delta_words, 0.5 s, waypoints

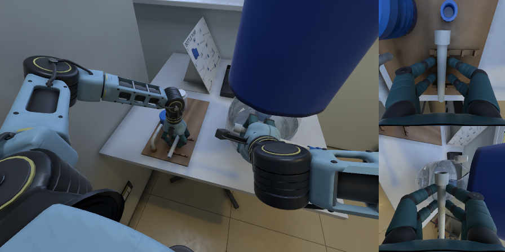R 160 338 280, 18 58 79, 26 -81 53, 8, tips 19 -12 130, 19 12 130, -19 11 130, -19 -13 130. L -55 581 436, 0 100 0, 96 0 -29, 23, tips 18 19 130, 19 -20 131, -19 -20 131, -19 19 131. Base. Head 35 48. Camera 1312, 0 74 67, 100 0 0

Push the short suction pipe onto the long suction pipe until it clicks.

R right 0 close 8t500527485i500458465m500458463r500543466 L up 2 near 4 open 4t500502501i500498500m500499500r500501500 B500500500
